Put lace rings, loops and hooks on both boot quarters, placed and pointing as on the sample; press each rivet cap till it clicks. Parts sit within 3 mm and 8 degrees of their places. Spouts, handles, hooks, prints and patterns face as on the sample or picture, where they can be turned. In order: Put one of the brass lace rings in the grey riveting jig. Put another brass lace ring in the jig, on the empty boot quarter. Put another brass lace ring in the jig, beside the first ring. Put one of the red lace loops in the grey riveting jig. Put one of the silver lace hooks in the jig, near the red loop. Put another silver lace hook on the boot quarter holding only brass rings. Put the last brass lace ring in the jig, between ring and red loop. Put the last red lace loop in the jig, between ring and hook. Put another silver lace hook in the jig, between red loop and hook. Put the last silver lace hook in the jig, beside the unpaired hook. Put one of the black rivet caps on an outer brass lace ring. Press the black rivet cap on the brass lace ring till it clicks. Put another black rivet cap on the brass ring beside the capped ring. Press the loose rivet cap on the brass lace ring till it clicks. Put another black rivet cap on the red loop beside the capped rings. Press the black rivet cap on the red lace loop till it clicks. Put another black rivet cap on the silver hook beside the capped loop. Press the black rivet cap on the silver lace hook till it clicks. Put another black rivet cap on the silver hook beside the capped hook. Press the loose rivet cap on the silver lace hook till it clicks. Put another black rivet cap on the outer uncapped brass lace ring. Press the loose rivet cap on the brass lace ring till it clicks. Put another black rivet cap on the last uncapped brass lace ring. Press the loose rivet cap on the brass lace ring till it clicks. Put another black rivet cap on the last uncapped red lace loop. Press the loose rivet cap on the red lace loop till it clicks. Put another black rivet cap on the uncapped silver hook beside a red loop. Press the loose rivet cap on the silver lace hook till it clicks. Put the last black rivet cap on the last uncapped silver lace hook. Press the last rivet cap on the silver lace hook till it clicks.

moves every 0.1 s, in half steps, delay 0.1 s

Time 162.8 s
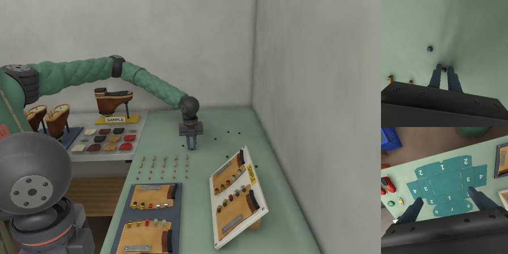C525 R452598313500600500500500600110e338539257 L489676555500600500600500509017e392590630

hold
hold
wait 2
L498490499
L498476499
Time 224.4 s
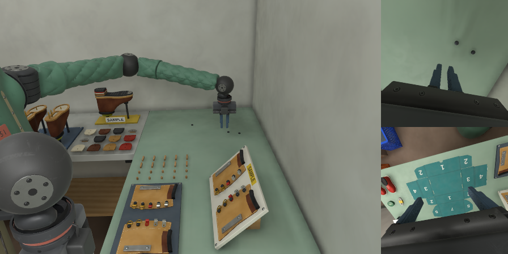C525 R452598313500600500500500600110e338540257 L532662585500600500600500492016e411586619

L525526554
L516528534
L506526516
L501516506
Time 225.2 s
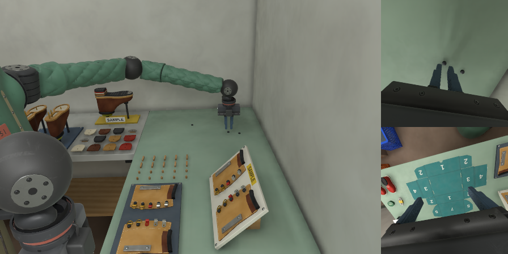C525 R452598313500600500500500600110e338540257 L538671596501600500600500492016e414589616

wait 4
L498496499
hold
hold
L498498499
hold
hold
hold
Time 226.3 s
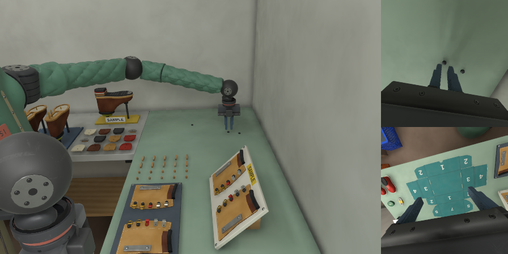C525 R452598313500600500500500600110e338540257 L538671596501600500600500492016e415589616

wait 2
L496506502500502500500
L494514501
L494518501
L497516501
L499512502
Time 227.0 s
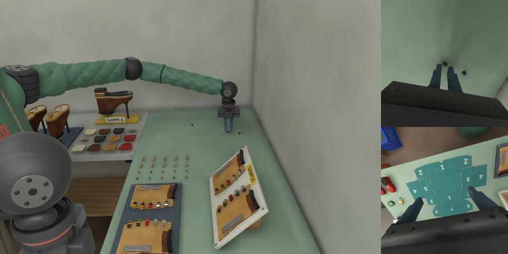C525 R452598313500600500500500600110e338540257 L537673596500600500600500491016e414590616

L500508500
hold
hold
L497496501
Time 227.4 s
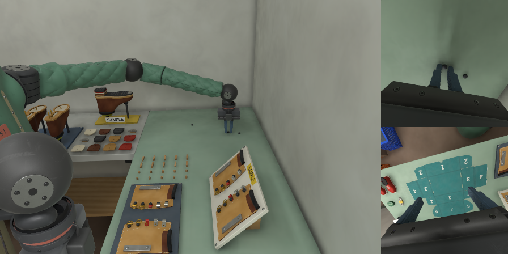C525 R452598313500600500500500600110e338540257 L537676596500600500600500491016e415591615

hold
L497496501500500500484
hold
hold
hold
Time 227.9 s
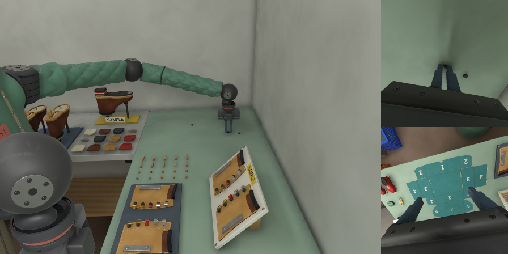C525 R452598313500600500500500600110e338540257 L537676596500600500600500491011e415591616

L498496499
L498482499
L495466497
L489450484
L481444467
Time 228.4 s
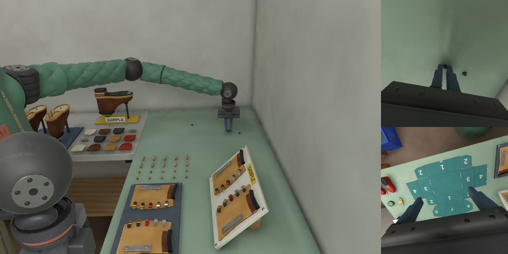C525 R452598313500600500500500600110e338540257 L537673595500600500600500491011e414590616

L469446438e497480505
L457458414e494484506
L446474390e495492504
L440490382e500502500
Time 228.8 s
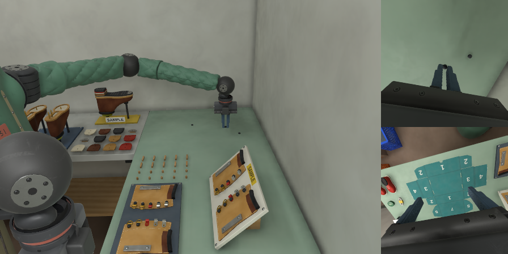C525 R452598313500600500500500600110e338539257 L531662583501600501600499491011e411586619

L437498375e509508494
L438500373e514508490
L438500373e521504485
L436498372
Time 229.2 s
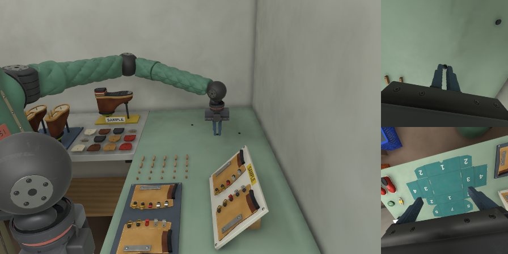C525 R452598313500600500500500600110e338539257 L519661559501600501600499491011e409586620

L438498373
L439498376
L438498373e542512467
L438500378e548508462
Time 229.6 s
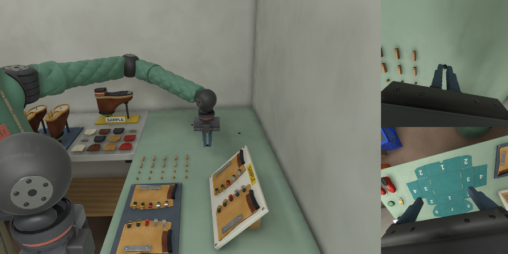C525 R452599313500600500500500600110e338539257 L506661532501600501600499491011e414587617

L437498375e549512460
L438498378e553514453
L439498379e558514446
L438498378e562514440
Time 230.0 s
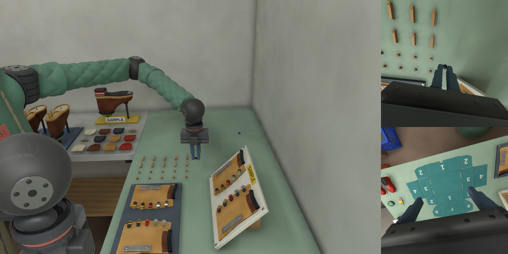C525 R452599313500600500500500600110e338539257 L493661506501600501600499491011e422588610

L437498375e564520432
L439498379e565518427
L439498379e565516423
L439498376
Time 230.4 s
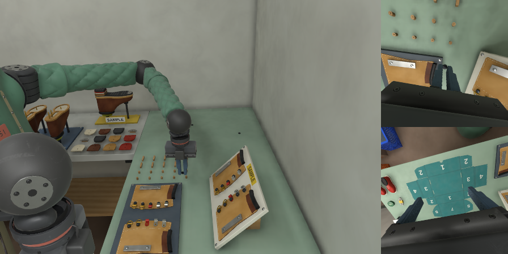C525 R452598313500600500500500600110e338539257 L480661480501600501600499491011e435591597

L439498379
L438498378
L440496382e560520394
L447498393e551518400
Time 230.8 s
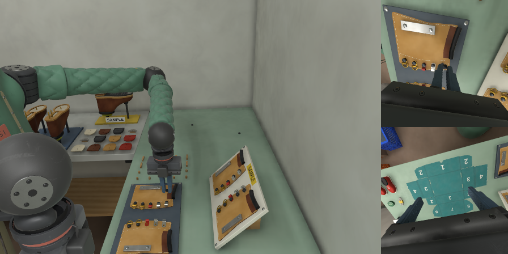C525 R452599313500600500500500600110e338539257 L467662454501600501600500491011e448595578

L451500405e543516409
L458500421
L467500436
L476504456
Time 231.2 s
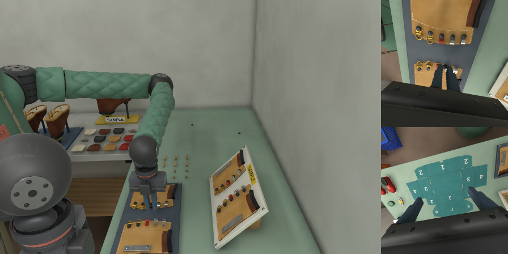C525 R452599313500600500500500600110e338539257 L457662434501600501600500491011e457598559

L484510476
L493512493
L499508502
L501504503
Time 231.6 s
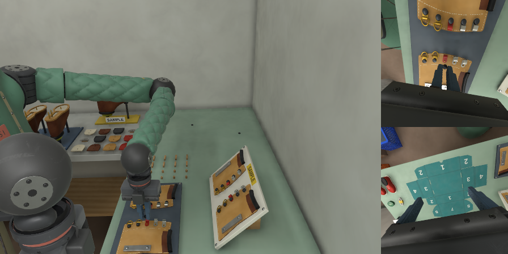C525 R452599313500600500500500600110e338539257 L454664427500600500600500491011e458600553

L499500502
hold
hold
hold
hold
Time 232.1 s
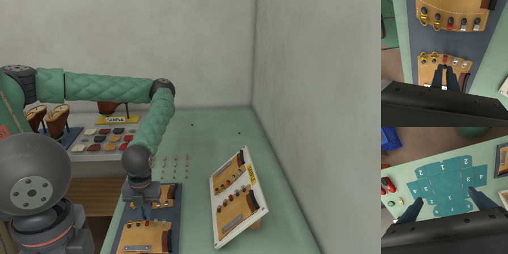C525 R452599313500600500500500600110e338539257 L454665427500600500600500491011e458601553

hold
L498496503
hold
L498498503
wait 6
L499506502
L498516503
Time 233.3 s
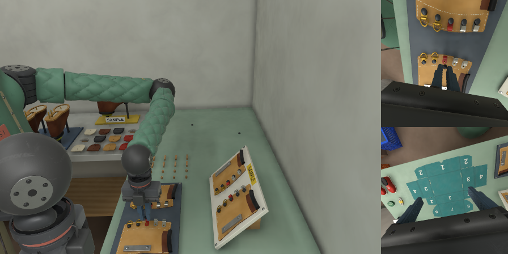C525 R452599313500600500500500600110e338539257 L454665428500600500600500491011e458601553

L496520502
L497518501
L497514501
L499510502
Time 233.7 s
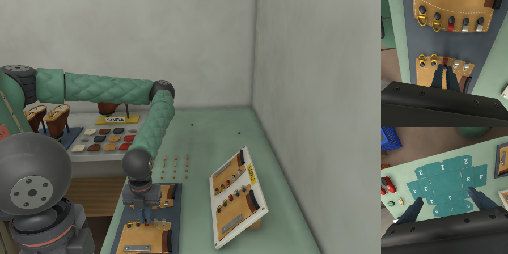C525 R452599313500600500500500600110e338539257 L454669428500600500600500491011e458603553

L499506502
L499506502
hold
hold
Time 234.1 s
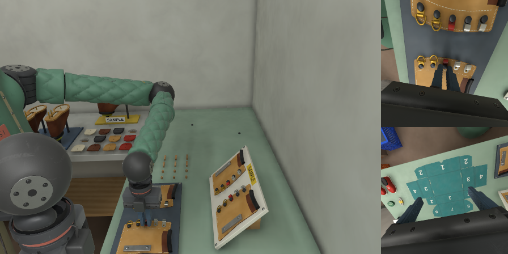C525 R452599313500600500500500600110e338539257 L454671428500600500600500491011e457605553

hold
hold
L499498502500500500510
L499498502500500500505
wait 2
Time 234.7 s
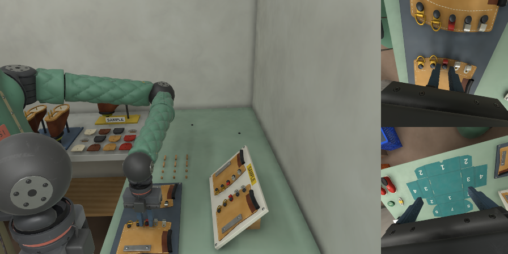C525 R452599313500600500500500600110e338539257 L454671428500600501600500491021e457605553

hold
hold
L499494502
L499488502
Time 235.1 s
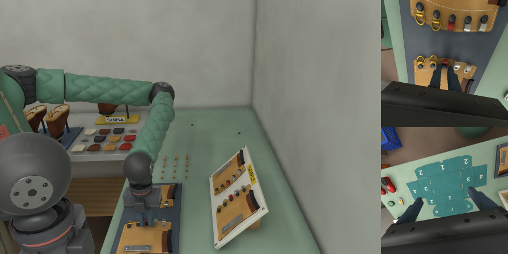C525 R452599313500600500500500600110e338539257 L454671428500600500600500491016e457605553

L503486502
L513488501
L516494501
L512500500
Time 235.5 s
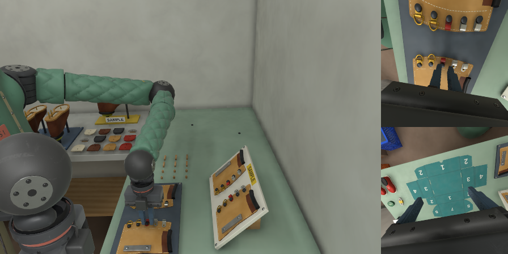C525 R452599313500600500500500600110e338539257 L456669428500600501600500491016e458604553

L503506499
L499508502
L499510502
L498516503e500506496
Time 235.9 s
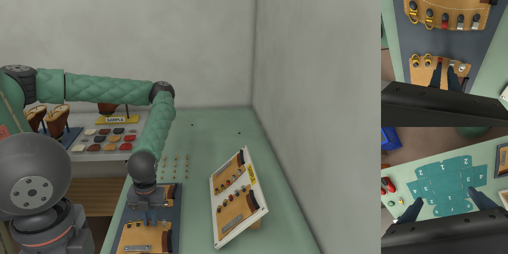C525 R452598313500600500500500600110e338539257 L457670427500600500600500491016e458604553

L498524503
L498530503
L498530503
hold
